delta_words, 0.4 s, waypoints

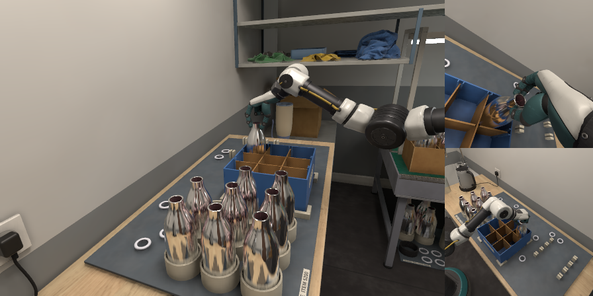R 113 282 956, -13 99 8, -83 -15 54, 26, tips 15 27 124, 24 67 125, 7 69 125, -10 40 60, -21 40 54. Base. Camera 1409, -2 36 93, 100 5 0

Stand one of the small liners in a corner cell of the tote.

R up 60 close 15t502519494i499492498m500490497r500501497l500500498 B500500500
